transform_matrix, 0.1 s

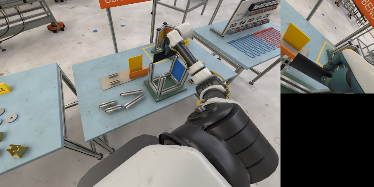R 506 -572 291, 3 -12 -99, 98 -20 5, 1, tips 15 37 124, 24 53 126, 7 54 125, -10 43 56, -21 39 53. Base. Head -35 55. Camera 50 -48 766, 47 -33 -82, -57 -82 0
matrix: 0.202 0.979 0.031 0.506 0.973 -0.197 -0.117 -0.572 -0.108 0.054 -0.993 0.291; gripper: 0.001; thumb: 0.015 0.037 0.124; index: 0.024 0.053 0.126; middle: 0.007 0.054 0.125; ring: -0.010 0.043 0.056; little: -0.021 0.039 0.053
base: 0.000 0.000 0.000
head: -0.609 0.959

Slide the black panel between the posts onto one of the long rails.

matrix: 0.202 0.979 0.035 0.506 0.975 -0.198 -0.101 -0.571 -0.092 0.055 -0.994 0.286; gripper: 0.000; thumb: 0.017 0.055 0.118; index: 0.022 0.044 0.122; middle: 0.005 0.045 0.121; ring: -0.010 0.042 0.056; little: -0.021 0.040 0.054
head: -0.608 0.959
